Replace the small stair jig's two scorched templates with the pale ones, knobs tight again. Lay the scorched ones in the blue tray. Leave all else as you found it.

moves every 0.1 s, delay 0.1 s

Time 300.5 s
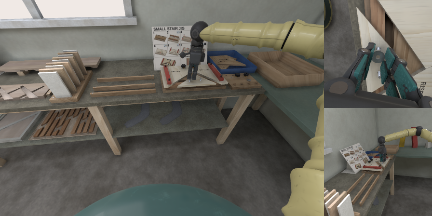C545 R545601417500600500522500598023e628532331 E498545

R498506501
R499507500
R500508499
R500509499
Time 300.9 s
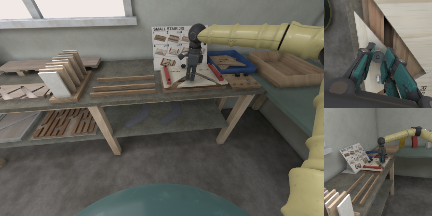C545 R543603418500600500522500598023e627533332 E498545

R500509500500500500514
R499506500500500500511
hold
hold
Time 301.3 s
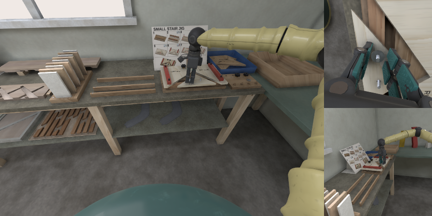C545 R543607418500600500522500598034e627534333 E498545

hold
hold
R500491500500497500500
R500481500500493500500
R502477501500489500500
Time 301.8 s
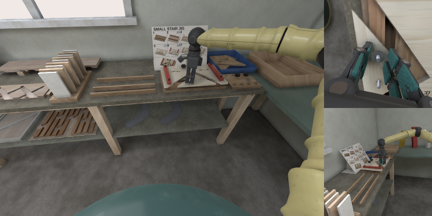C545 R543605418500600500520500598034e627533333 E498545

R506478502500486500500
R514482505500485500500
R523487507500485500505
R535494511500485500500
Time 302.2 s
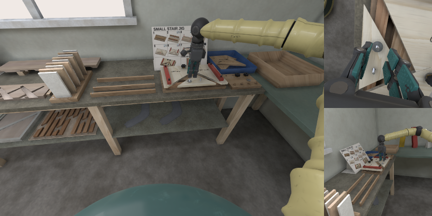C545 R547596419500600500501500600034e629531331 E498545

R546499515500484500500
R550501516500484500500e517513492
R550500516500485499500e515513493
R549499516500485499500
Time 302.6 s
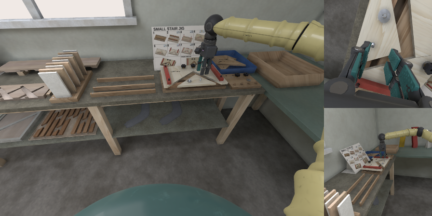C545 R565595425499600500477500597039e635535327 E498545

R550499516500485499500
R550500516500485499500
R550500516500484499504
R550500516500484499500
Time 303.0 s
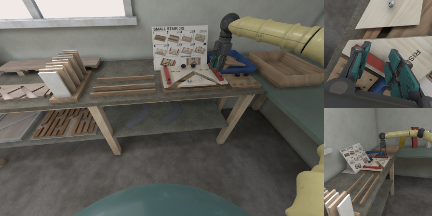C545 R587595432500600500456500590039e640539324 E498545

R549499516500485499503
R549500516501485500500
R549500516501485500500
R550500516500485499500
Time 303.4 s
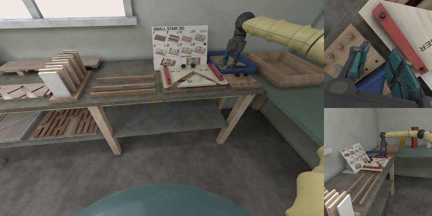C545 R609595439499600500436500577042e642542323 E498545

R547501516500484499500
R537507512500484499504
R526514508501485499500
R514520505501485499500
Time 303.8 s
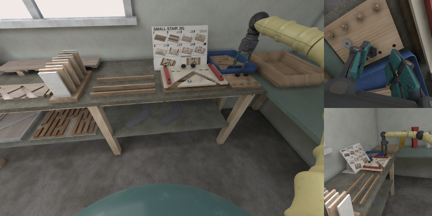C545 R629596445499600499419500559043e641546326 E498545

R506523503500485499497
R502520501500488499500
R500514500501491499500
R499506499
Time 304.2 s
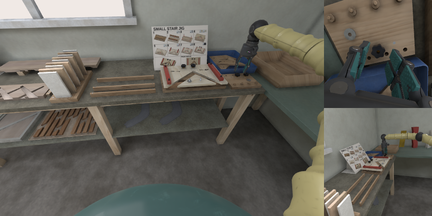C545 R633605447500600499409500541043e641550327 E498545

hold
R499499500500500500500
hold
hold
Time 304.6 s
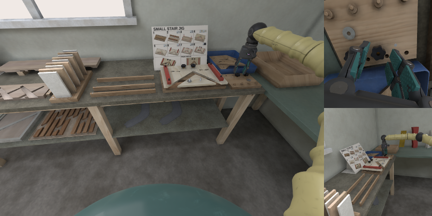C545 R633607447500600500407500537043e642551326 E498545

hold
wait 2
R499498500
hold
hold
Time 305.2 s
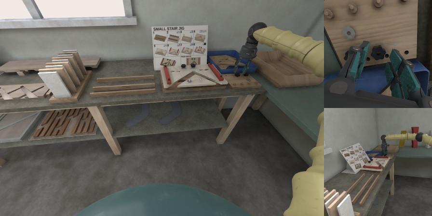C545 R633607447500600500407500537043e642551326 E498545

hold
R499508499500500500503
R499515499500500500496
R499517500
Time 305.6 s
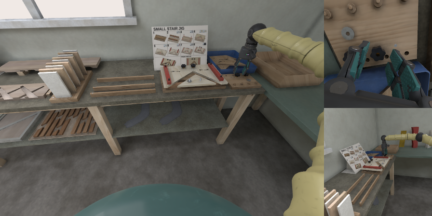C545 R633609447500600500407500537046e642551327 E498545

R500512500
R500506499
hold
hold
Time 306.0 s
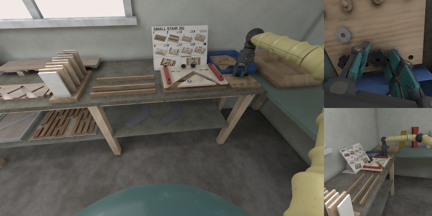C545 R633614447500600500407500537039e642553327 E498545

R499499500500500500480
hold
hold
hold
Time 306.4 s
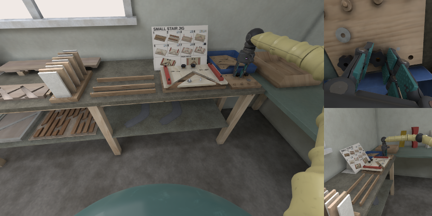C545 R633614447500600500407500537029e642554327 E498545

hold
hold
R499490500500498500500
R499480500500497500500
R498474499500496500500
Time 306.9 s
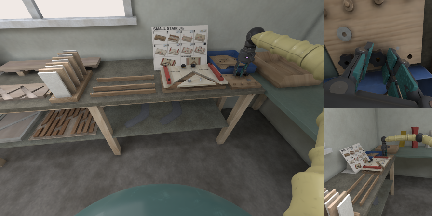C545 R633611447500600500406500535029e642553326 E498545

R497474498500494500500
R494477499500493500500
R491479498500493500500
R486482497500493499500
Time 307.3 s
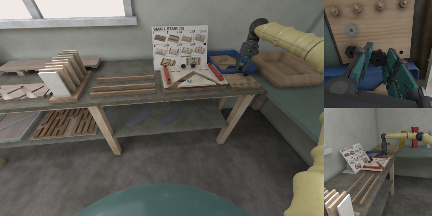C545 R631601446499600500404499527029e642549326 E498545

R481483495500494500500
R470488492499494500500
R459492489499493500500
R451496488500493500500e501498498
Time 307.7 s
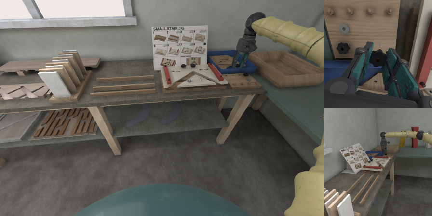C545 R621595443500600500402500518029e641545325 E498545

R449497487500493501500
R449499486500493501500
R448499487500494501500
R447499486499494501500
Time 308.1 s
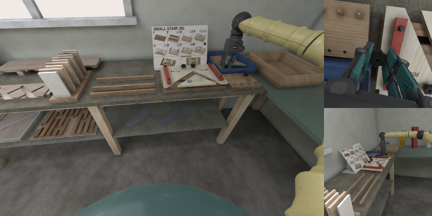C545 R599595438500600501400500507029e641544325 E498545

R447500486499493500500
R447500487500493500500
R448499487500493501500
R448499486500493501500
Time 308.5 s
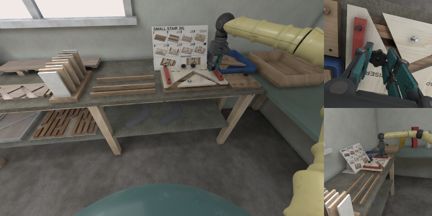C545 R577595432501600500400501497029e637541327 E498545

R448500486500493501500
R450500487499494500500
R453500488499494500500
R461504490500493501500e487501510
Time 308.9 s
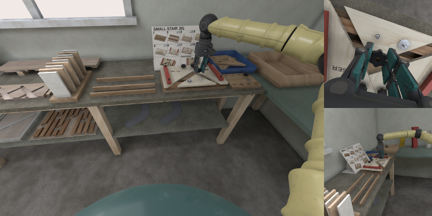C545 R555595427501600500401501487029e631539332 E498545

R470508492500493501500e491505508
R480509495500495501500e494505506
R487507497500496500500
R494503497
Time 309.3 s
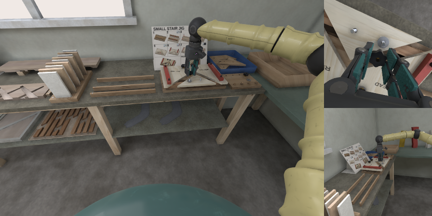C545 R543598424500600500402500478029e626540336 E498545

hold
hold
hold
hold
hold
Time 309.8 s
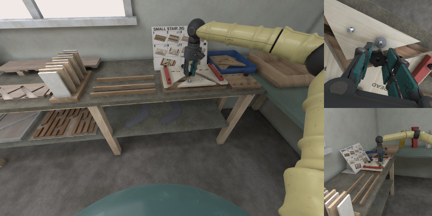C545 R542599423500600500403500477029e626540336 E498545

hold
R500500500
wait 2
R501500493
R503502486
R503502487
R502503491
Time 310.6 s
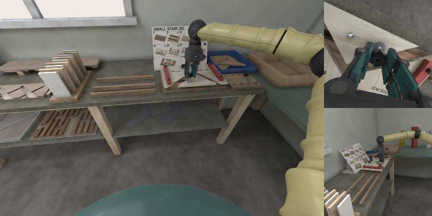C545 R543599420500600500403500477029e628540335 E498545

R500506496
R500507498
R500508500
R500507500500504500500
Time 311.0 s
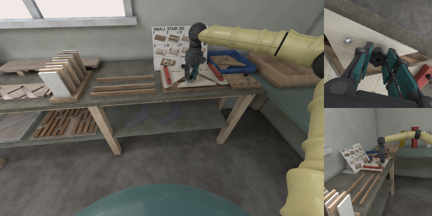C545 R544602418500600500403500477029e629541334 E498545

R500504500500521500500
R500501500500540500500
R500501500500550500500
R500501500501552500500
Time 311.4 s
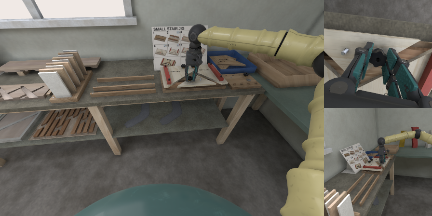C545 R544603418500600500402500517029e629540334 E498545

R500501500501551500500
R500501500500551501500
R500501501500552500500e499494498
R500501500501551500500
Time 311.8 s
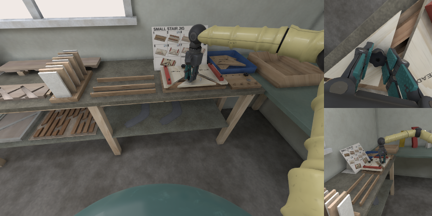C545 R544603418500600499442500581029e628536333 E498545

R500501500501551500500
R500501500501551500500
R500501500501551500500
R500501500501551500500
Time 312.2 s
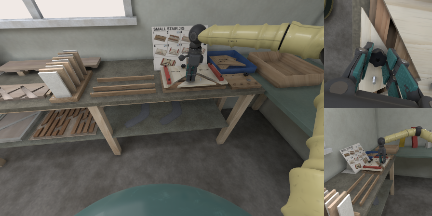C545 R544603418500600500515500599029e627532332 E498545

R500501500500552500500
R500501500500552499500
R500501500501551499500
R500501500501552499500
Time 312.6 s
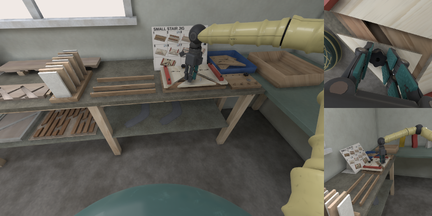C545 R544603418499600499580501560029e625527331 E498545

R500501500500553499500
R500500500500554499500
R500500500501554499500
R500500500500554499500
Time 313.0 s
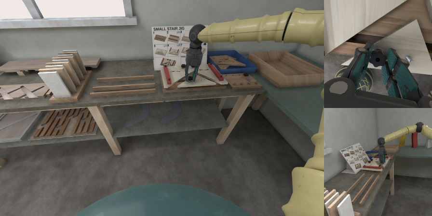C545 R544604418499600500599501484029e622521330 E498545

R500500500500554499500e490486498
R499500500500554499500
R499500500500554499500
R499500500500553499500
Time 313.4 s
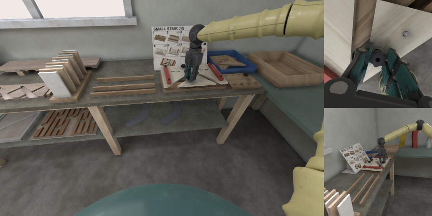C545 R544604418499600500556500417029e618514329 E498545

R499500500500553499500
R500500500500554500500
R500500500500546500500
R500500500500525499500
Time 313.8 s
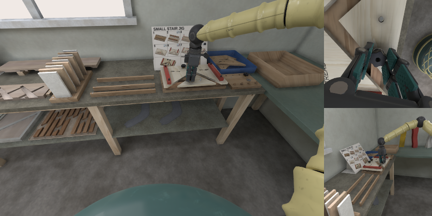C545 R544604418500600500480500402029e612506327 E498545

hold
hold
R499500500500500500515
R499500500500497500514
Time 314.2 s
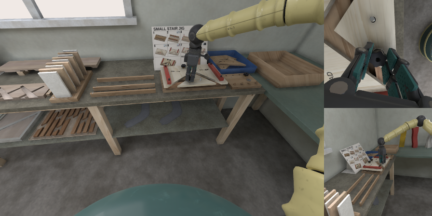C545 R544604418500600500467500405029e609504327 E498545

R500500500500478499500
R500500500500458499500
R500500500500448500500
R500500500500446500500
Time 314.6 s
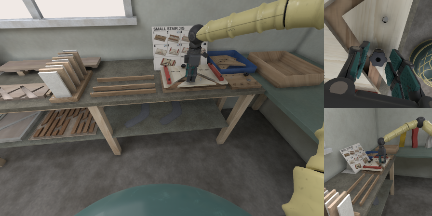C545 R544604418500600500509500400044e612507328 E498545

R499500500500447500500
R499500500500447500500
R500500500500446500500
R501500499500446500500
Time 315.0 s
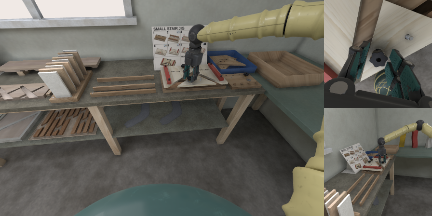C545 R544604418500600500578500438044e618515329 E498545

R500500500500447500500
R499500500500447499500
R499500500500447499500
R499500499499447500500
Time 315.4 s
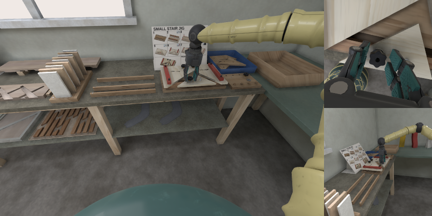C545 R544604418500600500599500514044e622521330 E498545

R500500500499447500500
R500500500500448500500e507516503
R499500500500449500500
R500500500500449500500
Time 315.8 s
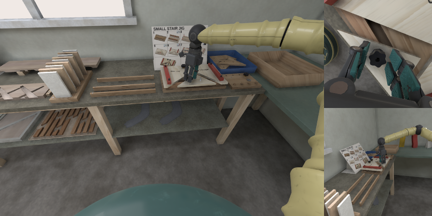C545 R544603418500600500560500580044e625527331 E498545

R500500500500449500500
R500500499500449500500
R500501499500449499500
R499500500500449499500
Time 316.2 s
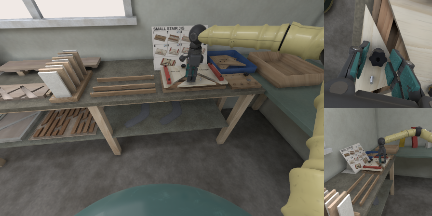C545 R544604418500600500487500599044e627532332 E498545

R499500500500449500500
R499500500499449500500
R500500500500449500500e503512503
R499500500500449500500
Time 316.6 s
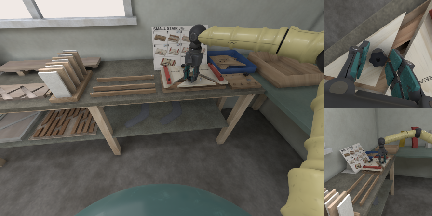C545 R544603418500600500422500562044e628536333 E498545

R500500499500449499500
R500500500500450499500
R499499500500457500476
R500499500500476500500
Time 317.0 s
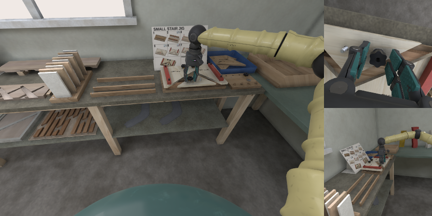C545 R544604418500600500400500492044e630541334 E498545

R500498500500500500500
R499498500500527500500
R500498500500545500500e499495499
R500498500500551500500
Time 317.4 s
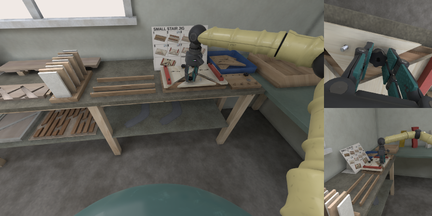C545 R544604418500600500400500506029e629541334 E498545

R500498500500552500500
R499498500501552500500
R499498500501551500500
R499498500500551500500
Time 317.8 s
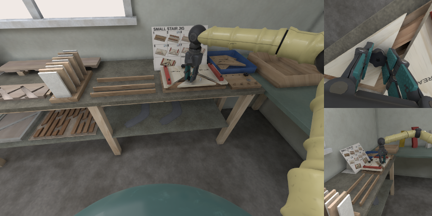C545 R544604418500600500433500574029e628537333 E498545

R500498500500552500500
R499498500501552500500
R500498500501551500500
R500498500501551500500
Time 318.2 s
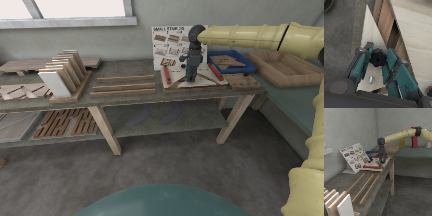C545 R544604418500600499504501600029e627533333 E498545

R500498500501552500500e497491498
R500498500501552500500
R499498500501551500500
R499498501501551500500
